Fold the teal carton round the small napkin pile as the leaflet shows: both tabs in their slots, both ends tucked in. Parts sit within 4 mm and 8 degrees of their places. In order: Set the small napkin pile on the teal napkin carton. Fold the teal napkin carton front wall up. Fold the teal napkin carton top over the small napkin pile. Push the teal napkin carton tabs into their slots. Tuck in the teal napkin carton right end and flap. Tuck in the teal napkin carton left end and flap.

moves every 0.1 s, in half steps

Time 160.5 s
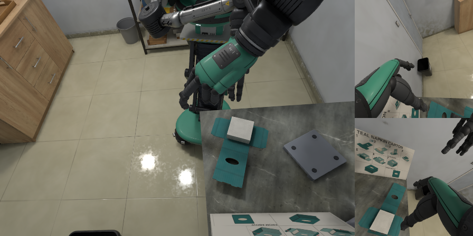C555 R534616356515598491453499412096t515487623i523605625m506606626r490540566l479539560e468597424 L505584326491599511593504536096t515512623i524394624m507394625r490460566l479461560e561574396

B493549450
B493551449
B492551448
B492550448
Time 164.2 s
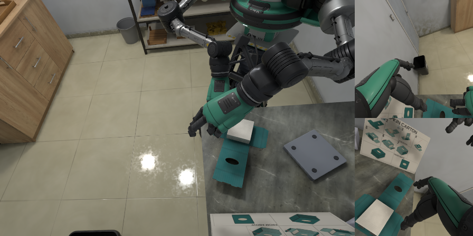C555 R525653357516599494477498403096t515487623i523605625m506606626r490540566l479539560e479616457 L509612320491598516592502539096t515512623i524394624m507394625r490460566l479461560e603603355

R490566511500466500500 L532588479504466499500e562540496
R494568509500466500500 L534590478504466499500e558540501
R497568507499466498500 L534592478504466499500
R501568502499468498500 L535594480504466499500
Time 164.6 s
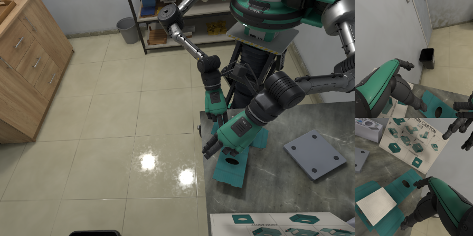C555 R523668359517598499502498400096t515487623i523605625m506606626r490540566l479539560e479622461 L516631316487598517579500561096t515512623i524394624m507394625r490460566l479461560e615612354

R507568496500470500500 L535596480504466499500
R512566490500472500500 L534594478502466499500
R513558487500476500500 L534590478502470499500
R514548488500480500500 L532586479504472499500
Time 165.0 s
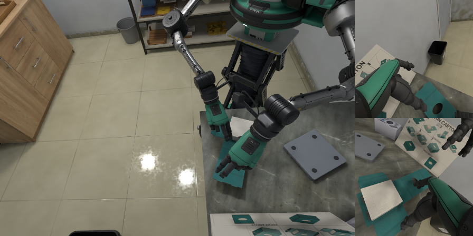C555 R525682357517598503523499403096t515487623i523605625m506606626r490540566l479539560e483627458 L523652311483597515561498579096t515512623i524394624m507394625r490460566l479461560e623619356

R512534492498484501500 L527582483504476499500
R507522496498490501500 L525576486502478499500
R502510499 L523572487500482500500e512516507
L520568487500484500500
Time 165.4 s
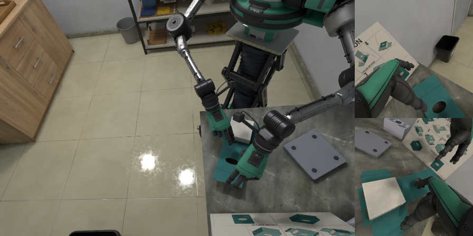C555 R527688356517599504531498405096t515487623i523605625m506606626r490540566l479539560e486629456 L527667307481597515549496587096t515512623i524394624m507394625r490460566l479461560e627624359

R500500500 L518558488502486499500
R500500500 L514550493502488499500
L510534493500492500500
L507522496500496500500
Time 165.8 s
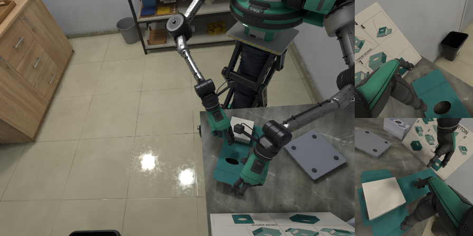C555 R527688356517599504531498405096t515487623i523605625m506606626r490540566l479539560e486629456 L531680305480597514540495592096t515512623i524394624m507394625r490460566l479461560e627627360

L503510498500498500500
hold
hold
hold
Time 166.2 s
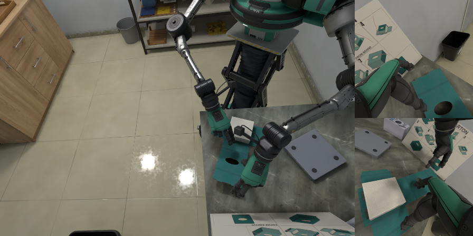C555 R527688356517599504531498405096t515487623i523605625m506606626r490540566l479539560e486629456 L532681304480597514539495592096t515512623i524394624m507394625r490460566l479461560e627628360

R498514501491500497500t500507502i500494501m500495500 L501508502503500498500t500491501i500505501m500505500
R498530504481500493500t500513502i500488501m500489500 L501518502508502497500
R496542505475500490500t500513501i500490500m500489500 L501528502513504494500i500506501m500505500
R496544505472500490500t500510500i500494499m500489500 L501534502514504493500i500505500m500505500
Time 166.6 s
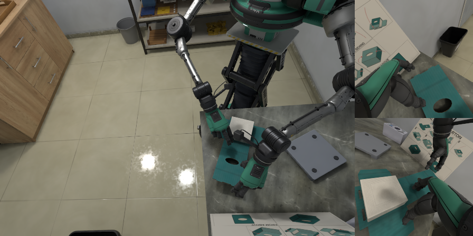C555 R527695356522597490530483406080t515499625i523592626m506595626r490540566l479539560e486635461 L532686305483596521540487591088t515503624i524401626m507399625r490460566l479461560e625629360

R497540502478500493500i500493499m500489500 L501538502516504495500t500499500i500502500m500501500
R498532501489500498500i500490500m500488500 L502538503516504495500t500495501i500501500m500502500r500500499l500500499
R500524500t500502498i500490499m500490499 L504536502513504494500t500500501i500501500m500503500l501500500
R501518502t500508500i500496500m500495500 L504532502511502495500t500501500
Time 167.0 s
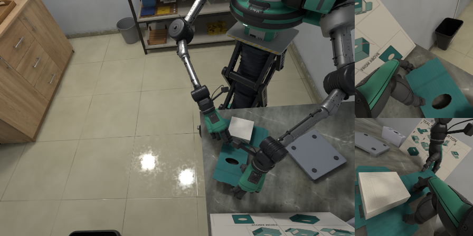C555 R526699355524596482530475408064t515503624i523582625m506581625r490540566l479539560e488640465 L533694306488594532542476587083t515501625i524404626m507403625r490460566l479461559e619630361

R501520502500500500500t500502500m500499500 L502528503
R501518502t500507500i500497500m500497499r500500499l500500499 L502522503
Rt500511500i500494500m500495499r500500497l501500497 L505514508
Rt500515500i500493499m500493499 L506506513
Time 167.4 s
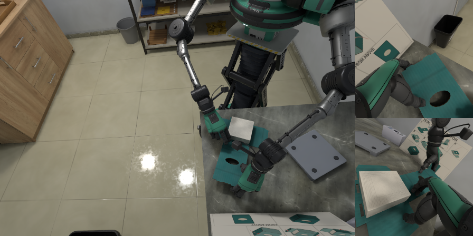C555 R526700356523596483530476408057t516506624i523578625m506577625r490540564l479539558e488640465 L533698308488594533542474587083t515502624i524404626m507404625r490460566l479461559e618632362

R505520497509500503500t500516500i500494500r500500497l501501497 L506502513
R506524494520500506500t499516500r500500497l501501497 L504502507
R506524491526500507500t498504500i501505500m500506501r500500502l500500502 L502504503
R505522492527500509500r500501503l500500502
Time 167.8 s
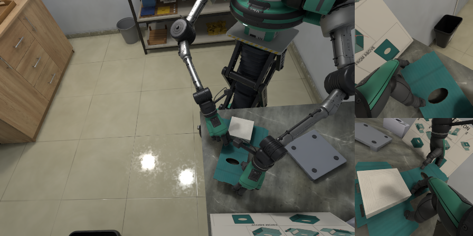C555 R526701355519598499531493405048t516512624i524576625m506574624r490540563l479539557e490637459 L534698309488594533542475587085t515502624i524401625m507404625r490460566l479461559e620632362

R503520498518500505500t498502500i500505500r500501503 L499506503496500501500i500504501
R501516502t498503500m501508502r500500502l500500502 L499506506491498504500
Rt498504500m501510503 L498504508486498507500
Rm501511503 L498506508483496506500i500504501e530500502
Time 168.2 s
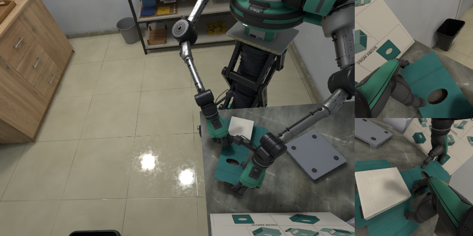C555 R526702355517598504530498405050t516512624i523580625m506574623r490540566l479539559e492635455 L534698310485595527541481589084t515502624i523402625m507404625r490460566l479461559e624633362

Rt498504500m501511503e499500498 L498510511477496508500
Rt498504500m501512503 L498514511472494511500i501505501
Rt498504500m500511503 L497518514470494512500
L495518515472494511500i501506501
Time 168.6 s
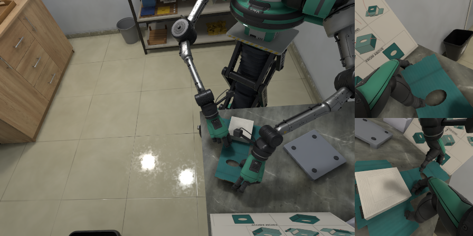C555 R526702355517599503530498405052t515513624i523580625m507579625r490540566l479539559e491634455 L534700310476597505536504593084t514503624i524404625m507404625r490460566l479461559e630635364

Rt498505500 L495514510479496509500
Rm500510503 L496510505
Rt498504500
Lt504499500
Lt504499501
Li500502500
Lt505499501
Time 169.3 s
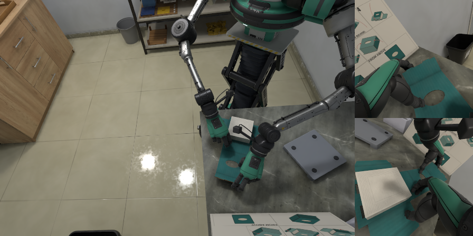C555 R526702355517599503530497405051t515514625i523580625m506579625r490540566l479539559e491635455 L534700311474597499535510593083t514502625i524405625m507404625r490460566l479461559e632636366

hold
Lt506499500
Rm500510502 Li500501500
hold
Rt498504499
Lt503500500i500501501
L498508501497500502500t501496500i500502500m500503500
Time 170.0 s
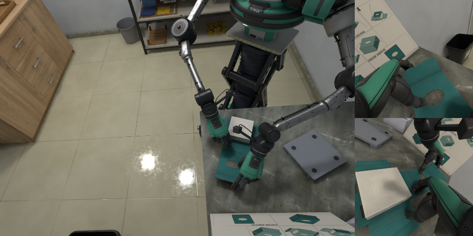C555 R526702355517599502530497405050t514515624i523580625m506579625r490540566l479539559e491635455 L534700311474597499535510593083t516502624i524404625m507404625r490460566l479461559e632637366

L503506505487494506500t499491500i500502500m500509500
Rt499502500 L507504507478488510500t499487500i500501500m500512500
L507504510473488510500t499485500m500512500
Rt499501500m500511502 L504506507475492509500t500485501m500512500
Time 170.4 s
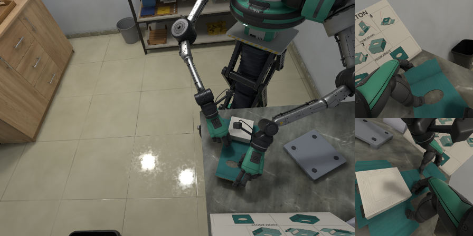C555 R526702355517598502530497405049t514516624i523580625m506580625r490540566l479539559e491635455 L535699312470594486528523593071t515495624i524403625m507414625r490460566l479461559e635639368

L502508506479494509500t500487501m500499500
Rt500500501 L501508504483496506500t500498500i500503500m500501499
R500516500t500500501m499510503 L502508506484496505500t500493500i499507501m500505499r500499498l500500499
Rt500499501 L501506504484496505500t500487498i499510501m500511498r500500497l500500497
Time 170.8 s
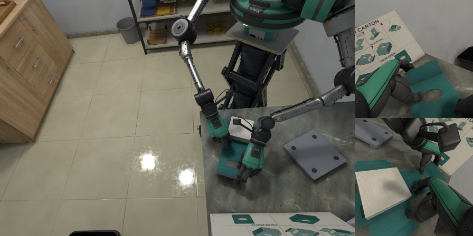C555 R526702355517598502530497405050t514516624i523580625m506581625r490540566l479539559e491635455 L535699314466590473524536590059t516485624i524407625m507415626r490460565l479461559e637643372

R500518500 L501506504484496505500t500485498i499510501m499511498r500500497
Rt501499500 L502506506486496504500t501485497i500511500m499514497r500500497l501500497
Rm500509502 L501504509489498505500t501489497i500511499m499514497r500500497
R499516503t501499500 L501504509489498505500t500491498i500509499m500514498r500500497l501499498
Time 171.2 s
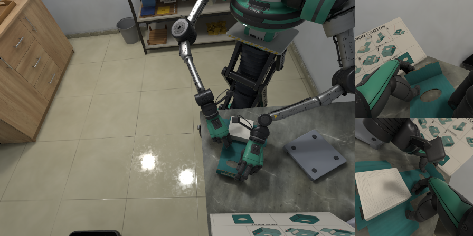C555 R526702355517598502531497405051t514514625i523580625m506580626r490540566l479539559e491635455 L536699314464586464520545587030t516467621i523420626m506424624r490460561l479461556e638646374

Lt500493499i500508499m500514498r500500497l500500498
Rt502499500m499509502 Lt499516504i501503500m501500501r500500502l500500502
L499502498t499518504m500497501r500500503
Lm500495501r500500503
